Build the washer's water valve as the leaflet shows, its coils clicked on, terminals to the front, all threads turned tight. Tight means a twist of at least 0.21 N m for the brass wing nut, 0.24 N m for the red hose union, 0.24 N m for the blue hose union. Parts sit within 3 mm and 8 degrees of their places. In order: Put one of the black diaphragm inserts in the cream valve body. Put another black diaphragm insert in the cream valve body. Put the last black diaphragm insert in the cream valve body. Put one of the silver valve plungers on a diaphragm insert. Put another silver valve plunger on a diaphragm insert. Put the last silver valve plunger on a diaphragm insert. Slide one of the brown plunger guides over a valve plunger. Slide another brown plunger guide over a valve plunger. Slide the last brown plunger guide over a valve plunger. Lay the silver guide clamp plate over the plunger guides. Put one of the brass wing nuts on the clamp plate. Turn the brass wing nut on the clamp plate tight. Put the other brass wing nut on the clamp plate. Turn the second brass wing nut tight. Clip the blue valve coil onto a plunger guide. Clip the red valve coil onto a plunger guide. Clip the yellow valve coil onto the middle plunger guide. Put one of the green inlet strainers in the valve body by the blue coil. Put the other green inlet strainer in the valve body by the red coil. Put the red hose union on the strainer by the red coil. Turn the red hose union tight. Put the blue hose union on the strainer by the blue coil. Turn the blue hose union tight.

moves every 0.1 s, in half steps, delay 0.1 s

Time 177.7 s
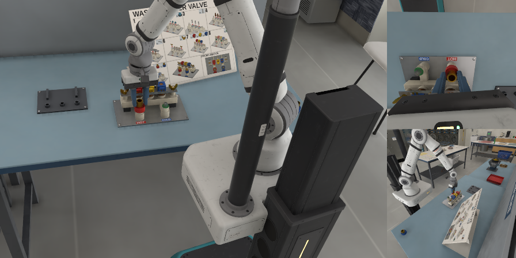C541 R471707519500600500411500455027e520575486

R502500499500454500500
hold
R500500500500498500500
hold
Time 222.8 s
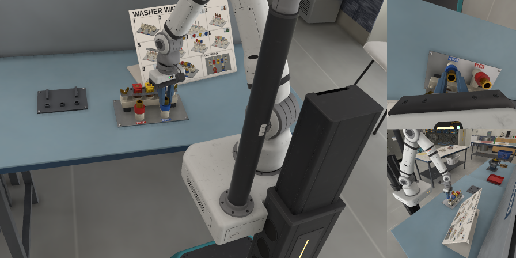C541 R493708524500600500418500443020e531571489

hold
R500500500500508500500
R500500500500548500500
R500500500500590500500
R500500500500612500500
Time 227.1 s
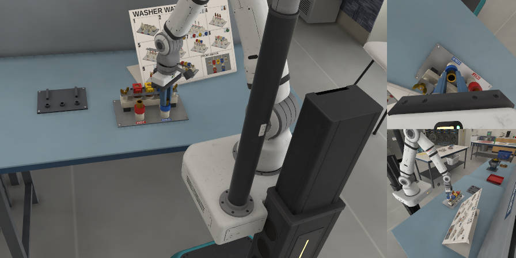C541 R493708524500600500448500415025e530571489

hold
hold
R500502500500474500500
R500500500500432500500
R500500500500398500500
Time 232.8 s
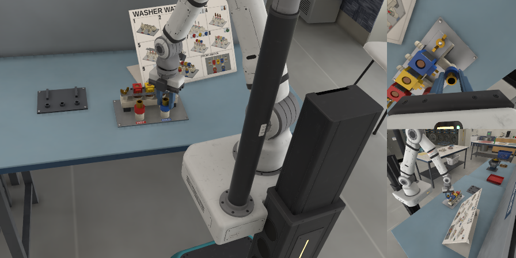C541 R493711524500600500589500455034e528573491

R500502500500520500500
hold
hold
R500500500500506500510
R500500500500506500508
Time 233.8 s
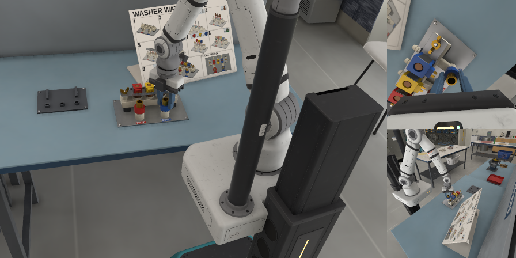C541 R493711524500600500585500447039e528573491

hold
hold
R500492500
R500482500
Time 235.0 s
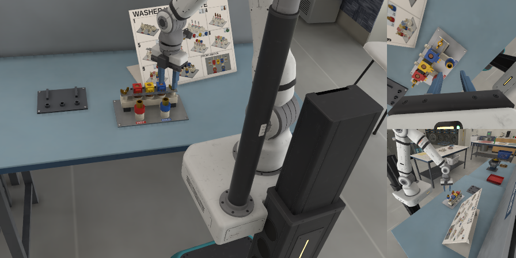C541 R494687523500600500584500446042e543564478

R509460492
R506476494
R503490498
hold
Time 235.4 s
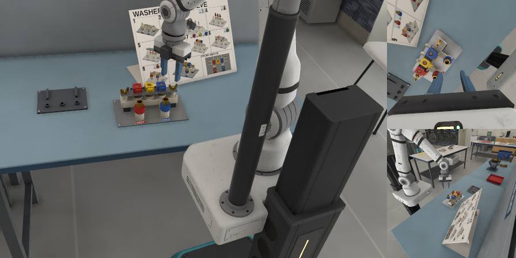C541 R496679521500600500584500446042e549562472

hold
hold
hold
hold
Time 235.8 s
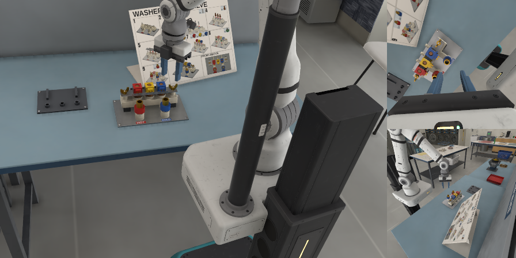C541 R496679521500600500584500446042e549562472

hold
hold
hold
hold
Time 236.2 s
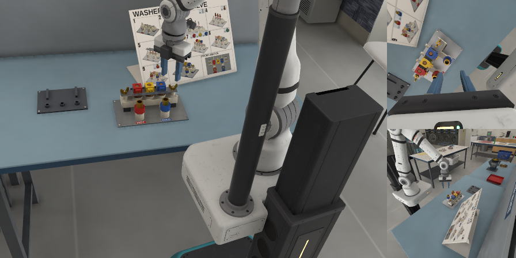C541 R496679521500600500584500446042e549562472

done
